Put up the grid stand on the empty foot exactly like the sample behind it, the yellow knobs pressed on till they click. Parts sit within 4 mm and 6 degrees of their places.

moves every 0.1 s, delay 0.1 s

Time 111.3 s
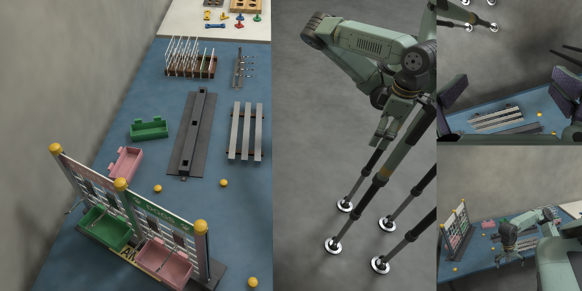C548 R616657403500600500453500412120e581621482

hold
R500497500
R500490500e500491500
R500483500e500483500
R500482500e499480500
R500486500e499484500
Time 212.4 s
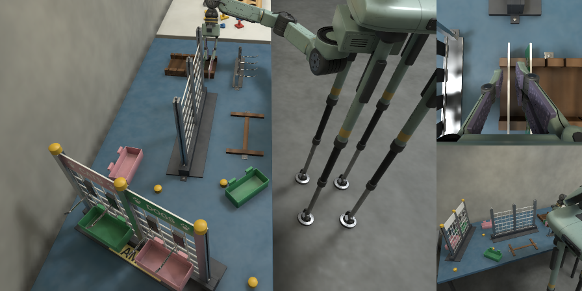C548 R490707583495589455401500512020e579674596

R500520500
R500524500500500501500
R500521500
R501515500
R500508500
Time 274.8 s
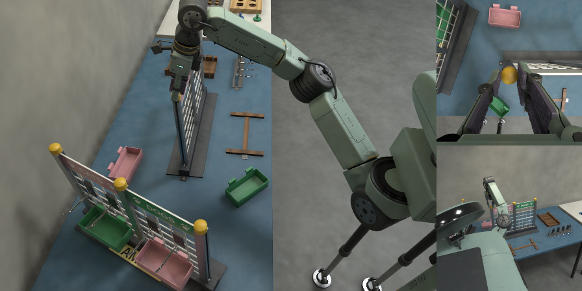C548 R468638427474596503512500599026e562624419

R500506500
R499506500
R498507500
R498509500
hold
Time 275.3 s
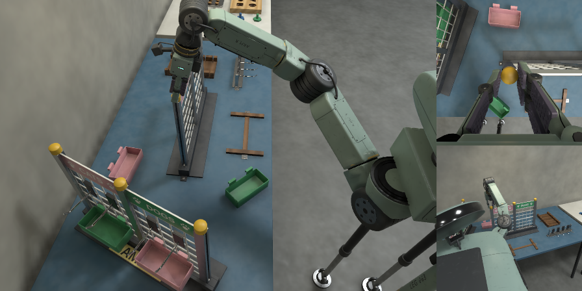C548 R468639426473596504512499599026e563625420

hold
R499505501
R499502501
R499499501
R500498500
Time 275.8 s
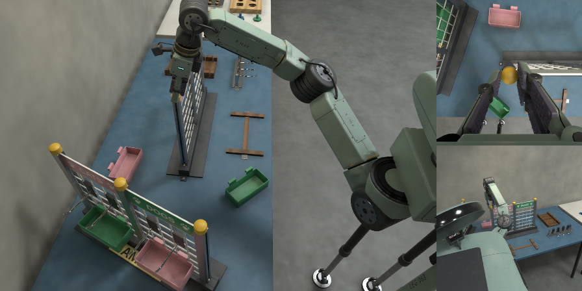C548 R468639427473596504512500599026e563625420

R500497500
hold
hold
hold
R501500500
R501502500500500500518
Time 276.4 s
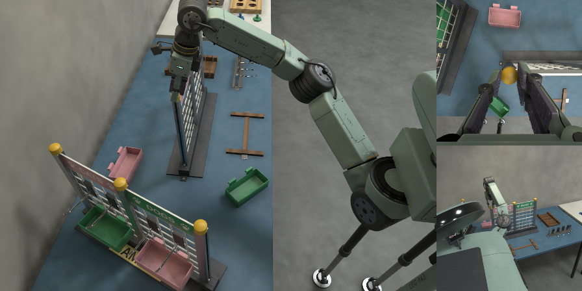C548 R468639427474596503512500599026e562625419

hold
hold
hold
hold
hold
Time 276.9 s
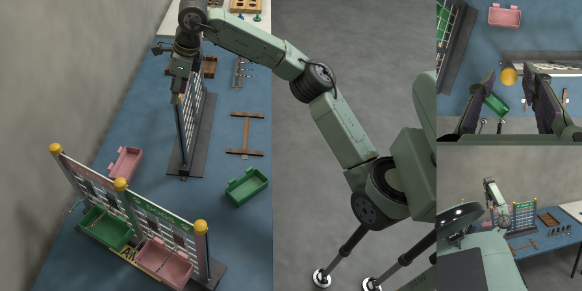C548 R468639427474596503512500599044e563625420

R500498499
R503487499
R507477499500500500484
R513476497501498500500
R518483495502496501500
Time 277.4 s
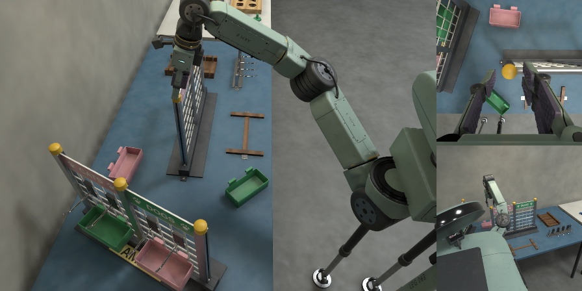C548 R471632426474596503511499599037e563621418

R528493491503493501500
R538502486504489500500
R545512482505486499500
R545521481505485498500
R541530482504485497500
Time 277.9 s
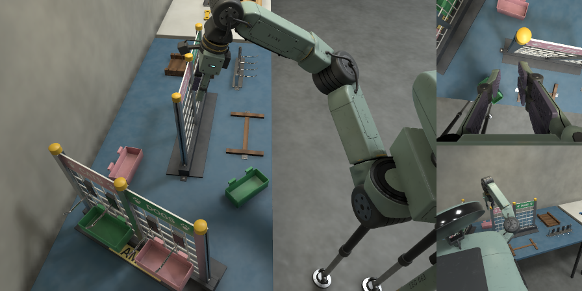C548 R489633419472596506493491599028e579622425

R536536482503486495500e526524517
R533543483502487493500
R529547484501487492500
R525547486500488492500e521511507
R524549486500489492500e521508505
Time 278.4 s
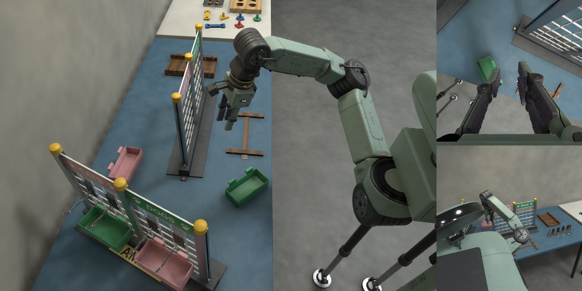C548 R506654410480598505468488594028e594634433

R524549485499490492500e516515506
R523549486499490493500
R522548486499490493500e514514505
R522547486499490494500e516505502
R522548486499491494500e513510503
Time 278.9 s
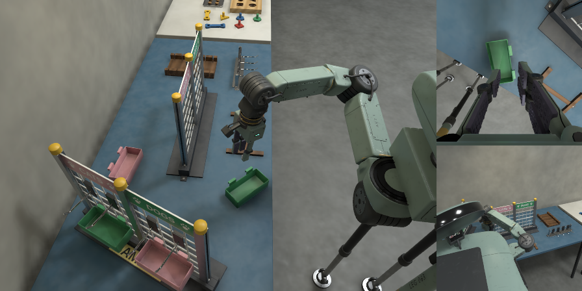C548 R518681402492600502450494586028e603641436

R521549488499492495500
R519551489499493496500
R515547491499494497500
R510542493
R505533496500498499500
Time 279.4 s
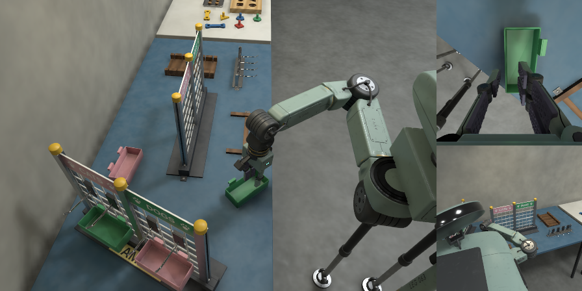C548 R528707396499600500438499579028e608650438

R502517499
hold
R500500500
hold
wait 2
R500510501
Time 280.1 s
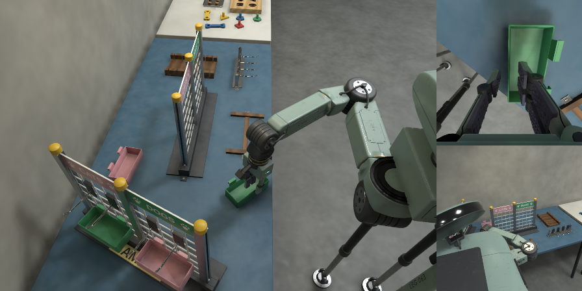C548 R529714395500600500438499578028e608654439

R500520501
R501524500
R501521500500501500500
R500514500
R500507500
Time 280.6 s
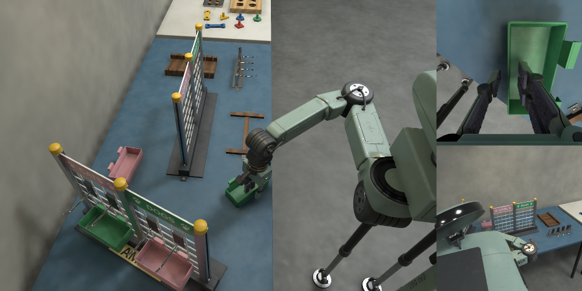C548 R529723396500600500438500579028e608659439

hold
hold
R500500500500500500472
hold
hold
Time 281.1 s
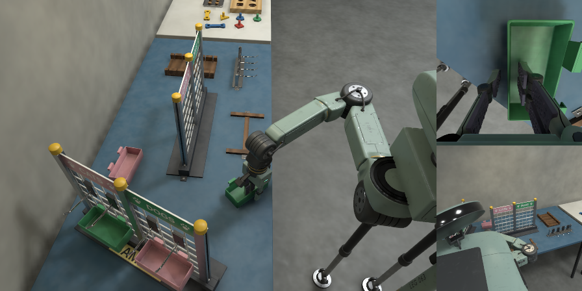C548 R529724396500600500438500579023e608659439

hold
hold
hold
hold
hold
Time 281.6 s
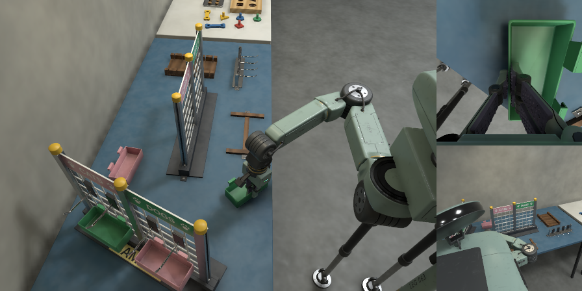C548 R529725396500600500438500579003e608659439

R500498500
R500488500
R499479502500499500500
R495477511500496500500
R490479521499492499500
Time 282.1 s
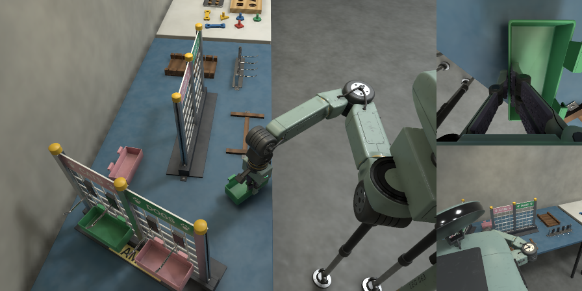C548 R529719396500600500437500578002e609657439

R485479531499488499500
R481479540500484499500
R479481544500482500500
R477484545500482500500
R475487545500482500500
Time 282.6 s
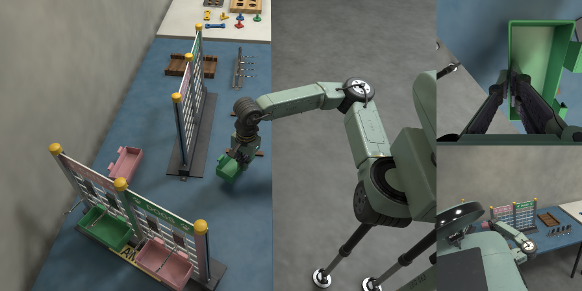C548 R519707418502600498417502556002e606654439

R473490546501481500500
R471494543501481500500
R468496542501482500500
R466497540501483500500
R465498538501484500500
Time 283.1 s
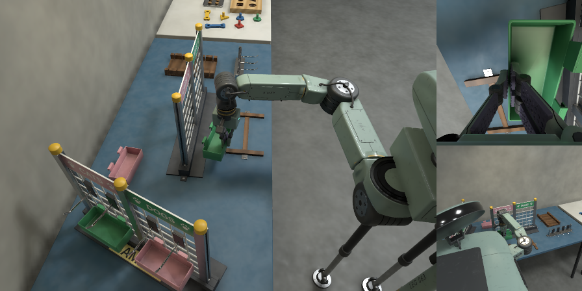C548 R503703441503600498403504526002e591654438

R469499530501487500500
R476499520501491500500
R486499511
R495500503501499501500
hold
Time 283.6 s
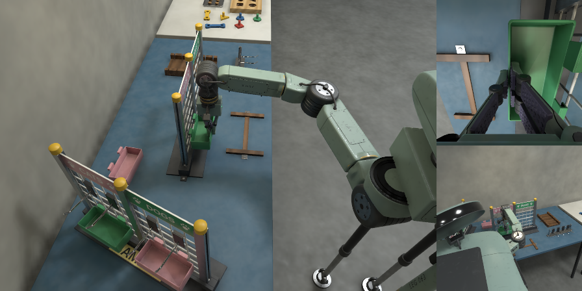C548 R493703451504600499401504512002e579653436

hold
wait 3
R500501500
hold
hold
hold
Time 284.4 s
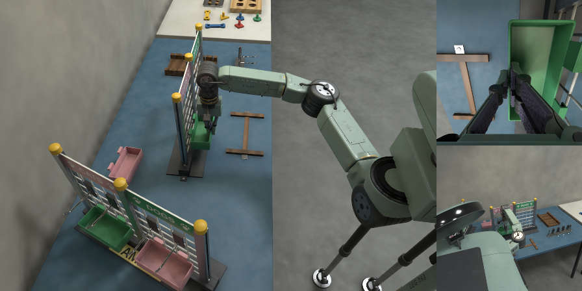C548 R493703451503600499401504512002e579654436

R495500501
R489500501
R488501501
R491503500
R496506501
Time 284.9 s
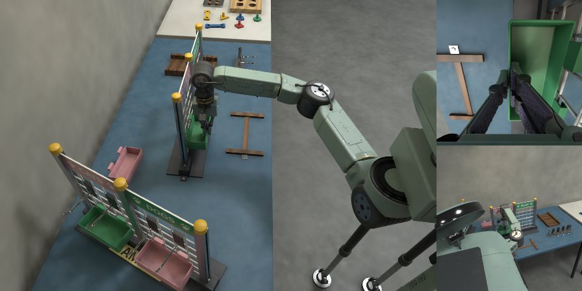C548 R489704451504600499401504512002e575654435

R498508500501500501500
R500509500501500503500
R501509500500500504500
R501505500
hold
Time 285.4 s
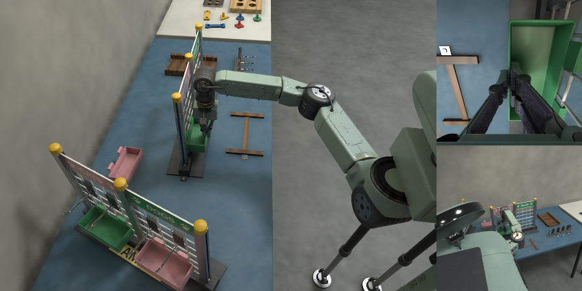C548 R488708452500600500401500512002e577656436

hold
R500500500
hold
hold
R500500500500500500514
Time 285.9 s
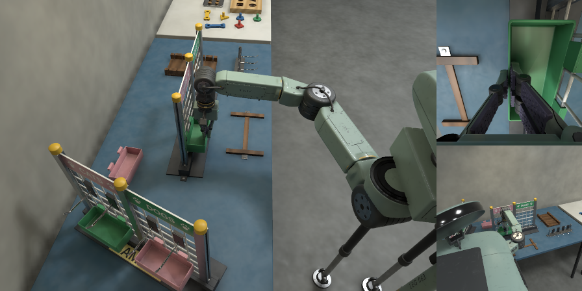C548 R488708451500600500401500512002e577656436

hold
hold
hold
hold
hold
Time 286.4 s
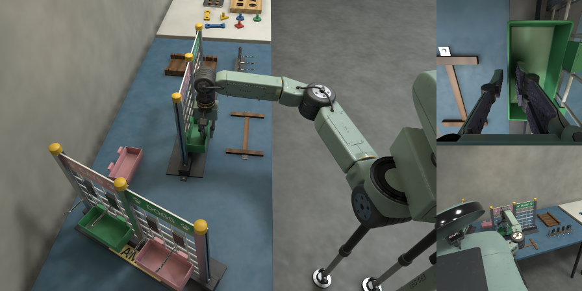C548 R488708451500600500401500512020e577656436

R500493500
R500482500
R500475498501500500508
R501477495
R502481487502500500500
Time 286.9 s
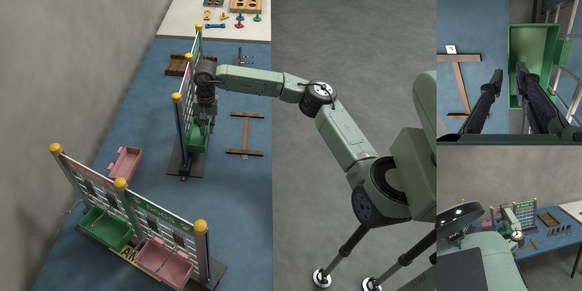C548 R488700451500600501401500512023e577653435

R504484476504500501500
R506485465505501501500
R506484458506501500500
R506485455507501500500e500487497
R506486454507501499500
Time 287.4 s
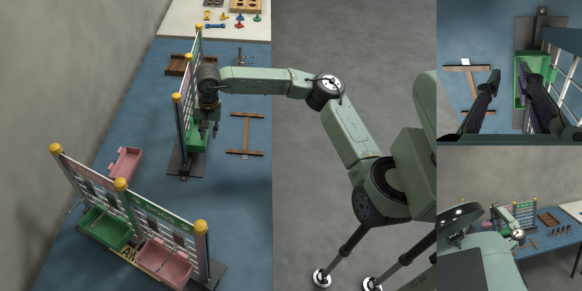C548 R491691434499599510401497513028e580646435

R505489461505501499500
R503490468504500499500
R502494478503500499500
hold
R500500498
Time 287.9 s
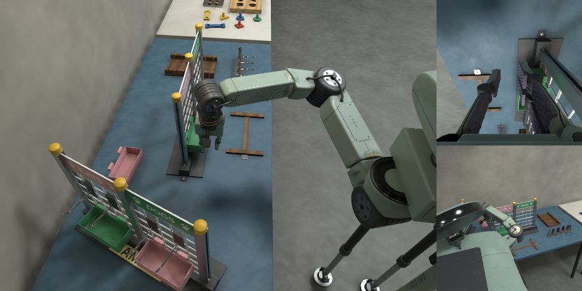C548 R492686417500598519401497513028e578640433

hold
hold
B503502500
B511509500
B523518500
B534527500
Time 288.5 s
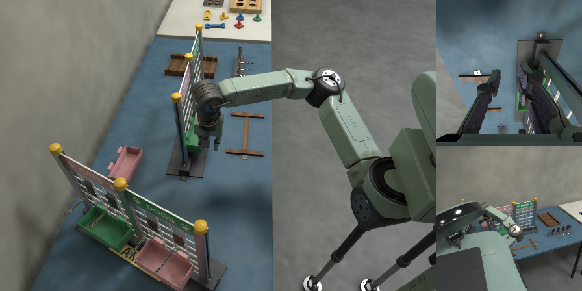C548 R491686417500598519401497513028e576640431

B541533499
B543535499
B541533499
B535528500
B525520500
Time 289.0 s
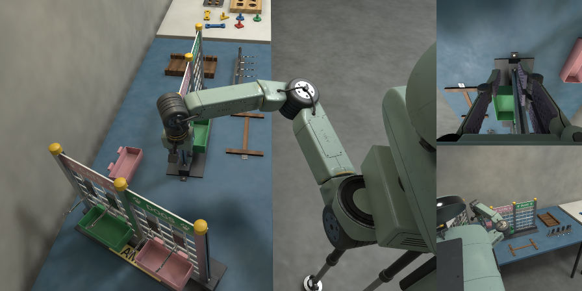C548 R468687403500598519401498514028e553640418

B513510500
hold
hold
hold
hold
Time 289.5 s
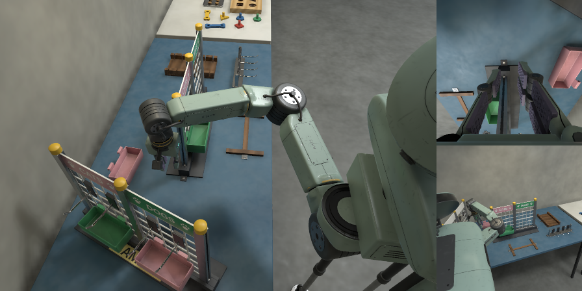C548 R461686399500598519401498514028e546640413

hold
hold
R489504505501501500500
R476509510501502499500
R466514515501502498500
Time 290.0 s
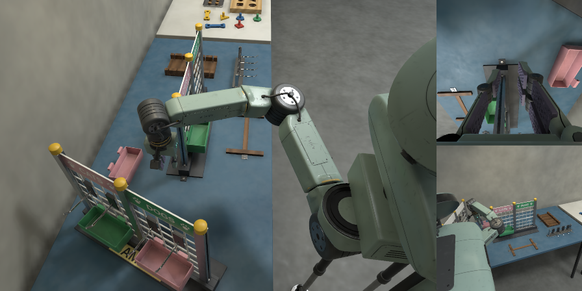C548 R457688400500598520401497515028e545640413

R461517518502503499500
R458518519503503499500
R457518520503503499500
R458521521503502500500
R460524521503502501500
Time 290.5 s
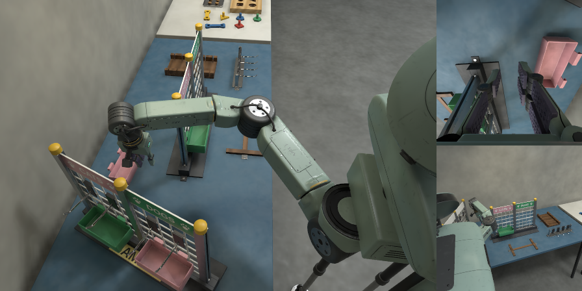C548 R434698411505597522402501520028e521646404

R463526521502502501500
R468527520502502500500
R476526517
R483522513502500501500
R492513507
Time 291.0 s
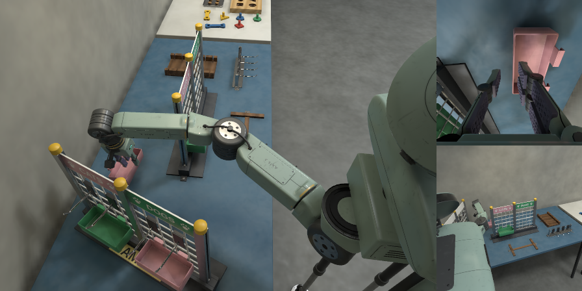C548 R419712421507597524403501523028e505655392

R497504503
hold
hold
R501510503
R502520506
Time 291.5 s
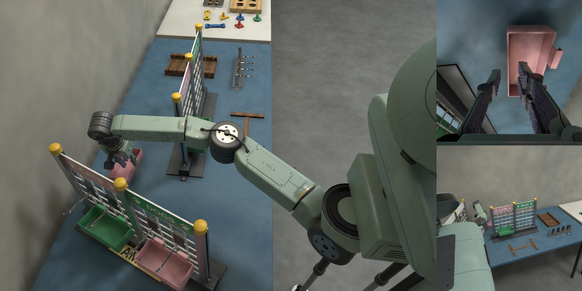C548 R419713421506597525403500523028e504656392

R502525507500499500500
R502521506
R502514504
R501507503
R500502501
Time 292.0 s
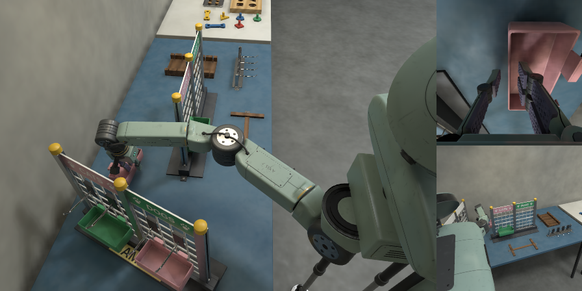C548 R420723424506597525402500522028e506661394

hold
R500500500500500500472
hold
hold
hold
hold
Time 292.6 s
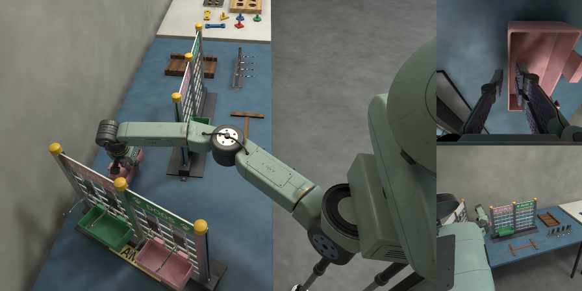C548 R420723425506597525402500522011e506661394

hold
hold
hold
R500498500
R500489500
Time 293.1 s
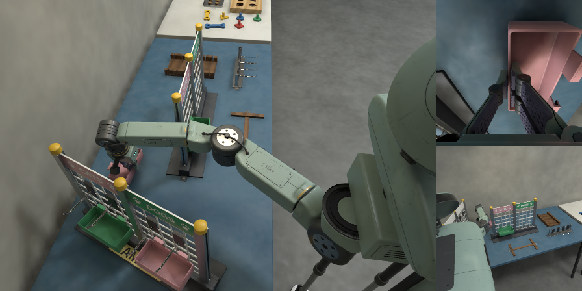C548 R420723425506597525402500522002e506661394

R502480499
R509478493
R518481486
R528482479499499500500
R536481473
